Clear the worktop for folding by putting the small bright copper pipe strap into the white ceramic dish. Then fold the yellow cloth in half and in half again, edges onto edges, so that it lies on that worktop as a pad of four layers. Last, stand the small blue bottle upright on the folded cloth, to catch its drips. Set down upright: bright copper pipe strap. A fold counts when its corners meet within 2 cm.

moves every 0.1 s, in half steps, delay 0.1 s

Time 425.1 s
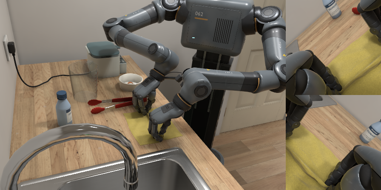C530 R510641464502600497413501451000t516539624i524551625m506551624r487548621e473585546 L524640428499600502597500523000t516462624i524448625m506449625r487452621e631597463

hold
hold
R494490499 L497492496
R489472496 L491476493
R483452493 L484452490m500511494
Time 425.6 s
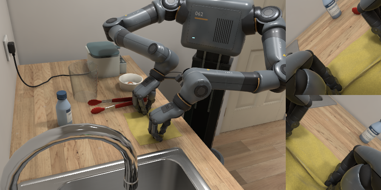C530 R509639464502600498413501451000t516538624i524550625m506551624r487548621e473583546 L524639428500600503597500523000t516461624i524448625m506449625r487452621e630596463

R479440495 L480440491
R474436492498500502500 L474436490498500502500
R466440490499500506500 L467440487499500504500
R459444485499500508500 L461444484497500507500
R461450484497500509500 L461448484497500507500
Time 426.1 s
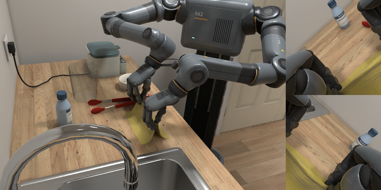C530 R502624461499600497413498451000t516538624i524550625m506551624r487548621e470575547 L516624425497600502597502522000t516461624i524448625m506449625r487452621e622588460

R481466493496500511500 L480466491496500511500
R505484503494500513500 L504484501494500515500
R533512513493500517500e507494481 L532512511493498519500
R552534518491500522500e512490465 L551532516491500522500
R556544521492500524500e519490454 L560546518492500524500
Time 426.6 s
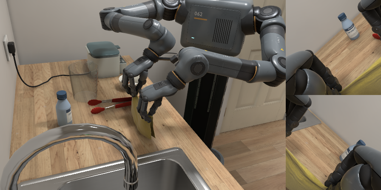C530 R501620461487599492414484451000t516538624i524550625m506551624r487548621e471571543 L516620425485599497596516522000t516461624i524448625m506449625r487452621e631594462

R556546521492500524500e527490443 L558548521492500524500
R555548523491500522500e532490438 L557548523492500524500
R555546523491500522500e539494433 L557546523491500522500
R555544523493500521500e553498426 L556546521493500521500
R552544520493502521500e560488421 L554544519493500521500
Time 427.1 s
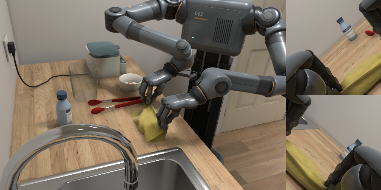C530 R516632467466593484420463453000t516538624i524550625m506551624r487548621e480569526 L530632431465593488591537520000t516461624i524448626m506449625r487452621e654608473

R543538517495500517500e570464419 L545538517493500519500
R533528513496500515500e567458430 L535530512494500515500
R515514508e544472460 L519516507
Re514488487 Li498521490
R496502503500500500500
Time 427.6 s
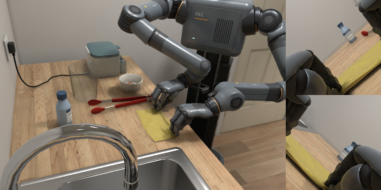C530 R525639469455587480425451456000t516538624i524550625m506551624r487548621e494562512 L539639434453587484585549518000t516461624i524448626m506449625r487452621e663612481

hold
hold
R502498502
R504498501t504525489i499488494m500497497r500505501e503490495 L504498499t504473488i499516493m500507496r500497501
R505496503t502501498i501510502m500511500r498518502e511482490 L504496501t502492496i500500499m500494499r499492500
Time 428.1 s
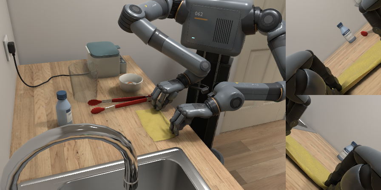C530 R524639470455587480425451456000t516538624i524550625m506551624r487548621e494562512 L539639434453587484585549518000t516461624i524447626m506449625r487452621e663612480

R507492505t501478500i502526501m500522501r498527501e511482490 L507494503t501512499i501486499m500487499r498482502
R511486504t501470501i503529500m500525501r498526500e509484492 L513488504t500517500m500481501r498479501
R513476504i502522498e509476494 L513478506500504500500t500519500i502484499m500486500r499487500e509492503
R502462502502498498500t500488499i501511498m500512499r499509499e504450499 L507474505497520492500t500509500i501491500r499494499e516436449
R489448498505494495500e494420513 L500470502493538485500t500502500i500496500e509386409
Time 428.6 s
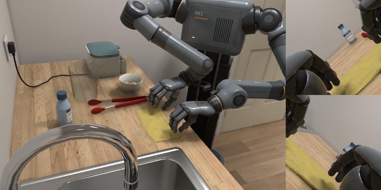C530 R527635471455587480425451455050t517512624i527580625m506578625r485579622e497554510 L541636435453587486586549516029t517477623i526431624m506430625r485431622e666607477

R474428492509490490500t500499500e472406537 L497466494493544481500e489378413
R466412491510486488500m500501500e450410565 L490468500493546481500e467410439
R458402491510486488500 L483468505493548481500e450444456
R454400490510486488500 L475470510493548481500
R445406485510484486500 L471476511493548481500
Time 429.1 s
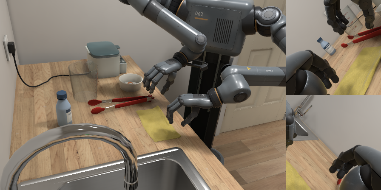C530 R519614468465592483427462444056t516510624i527583624m506583624r484582621e485531528 L539627436465594496591533475031t517477624i526429624m506429624r485430621e657586461

R434416481510484486500 L469484511493548481500
R417436475510484488500 L467490510493546483500
R402460470510484488500 L465496512493546481500
R395482469510484488500 L467506512493546481500
R393494469510484486500 L469512511491546481500
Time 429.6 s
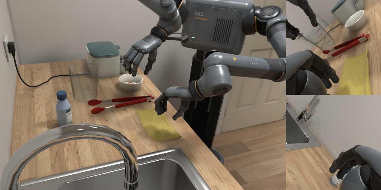C530 R498596462479597487433476430056t516510624i527583624m506583624r484582621e473528555 L531624439481598502575516436031t517477624i526429624m506429624r485430621e633581456

R391500468510484486500 L475520508491546481500
R391500468508486488500 L483528505491546481500
R391500468508486488500 L490532502493544483500
R393502467510484488500 L496530501493540483500
R391502466510484488500 L498518500494526489500
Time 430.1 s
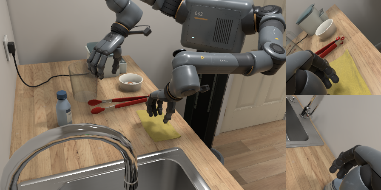C530 R469596453492600495442491419056t516510624i527583624m506583624r484582621e470533562 L526631441497600501543502410031t517477624i526429624m506429624r485429621e608576461

R393504467508484488500 L500506500
R404510469507488491500
R416514471503492495500
R436516478
R453516486e502516475
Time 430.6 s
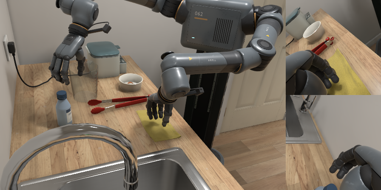C530 R443598446500600501450500413056t516510624i527583624m506583624r484582621e469541553 L526633441501600499536498407031t517477624i526429624m506429624r485429621e606576462

R476510492e504504485
R496504499500500500500
hold
hold
hold
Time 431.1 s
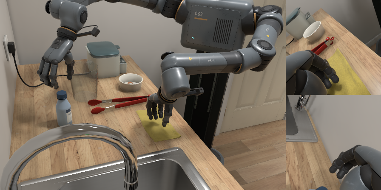C530 R438600444500600501450500413056t516510624i527583624m506583624r484582621e470542551 L526633441501600499536498407031t517477624i526429624m506429624r485430621e605576462

hold
L496502511
R500498500 L487504531500502500500
L482508539
L482510539
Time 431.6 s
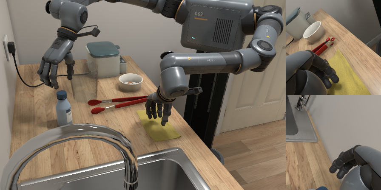C530 R438600444500600501450500413056t516510624i527583624m506583624r484582621e470542551 L524633445501600499535498406031t517477624i526429624m506429624r485429621e605577463

L488516526
L496520511
L500522502
L502518500
L500514500
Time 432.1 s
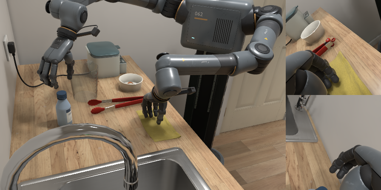C530 R438600444500600501450500413056t516510624i527583624m506583624r484582621e470542551 L522638449501600499535498407031t517477624i526429624m506429624r485429621e605580464

L500510500
L500508500
L500506500
L502506500
L502508500
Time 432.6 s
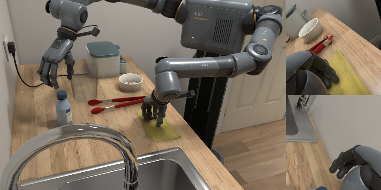C530 R438599444500600500450500413056t516510624i527583624m506583624r484582621e470542551 L522640449501600499535499407031t517477624i526430624m506429624r485430621e604581464

L502508498500502500500m500500501
hold
L502506498500500500500i500499501
hold
hold
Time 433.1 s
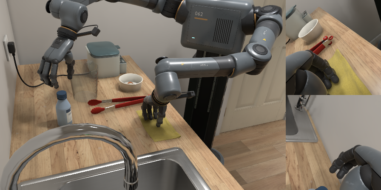C530 R438600445500600500450500413056t516510624i527583624m506583624r484582621e470542551 L522640449500600499535499406030t517477624i526430625m506430624r485430621e604581464

Lt500495500i500504500m500505500r501506500
Li500505500
Lt500495500i499506500m500505500r501506500
L502506498t500496500i500505500m500505500r501506500
Lt500496500i500505500m500505500r501506500
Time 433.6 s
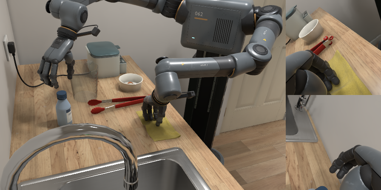C530 R438599445500600500450500413056t516510624i527583624m506583624r484582621e470542551 L522640449500600500535500406020t517472624i525435625m506435625r486436621e604581464

Lt500496500i499505500m500505500r501506500
Lt500495500i500505500m500505500r501506499
L502508498t500495500i500505500m500505500r501506499
Lt500495500i500505500m500505500r501506500
L502506498t500495500i500505500m500505500
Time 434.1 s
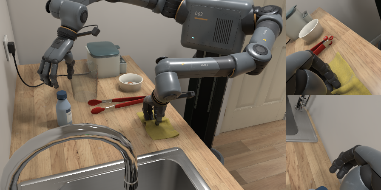C530 R438599445500600500450500413056t516510624i527583624m506583624r484582621e470542551 L522640449500600499535499406006t517466624i524443625m506443624r487446621e604581464

Lt500495500i500505500m500505500r500505500
Lt500494500i499506500m500505500r500504500
Lt500493500i499506499m500506500
Lt500495499i500503499m500503499
Lt502483494i499510496m500505497
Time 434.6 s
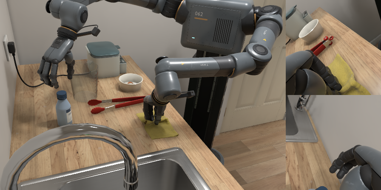C530 R438599445500600500450500413056t516510624i527583624m506583624r484582621e470542551 L522640450500600499535499406000t516463625i524447626m506449626r487452621e604581464

Lt504472488i499517493m500509495
Lt505464483i498522490m500512494
hold
hold
hold
L504492489
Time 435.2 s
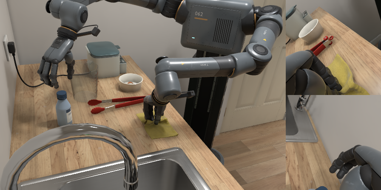C530 R438599444500600500450500413056t516510624i527583624m506583624r484582621e470542551 L522640449500600499535499406000t515462625i524448625m506448625r487452621e604581464

L507474483
L509456478
L510446474
L512442465498500498500
L515448459
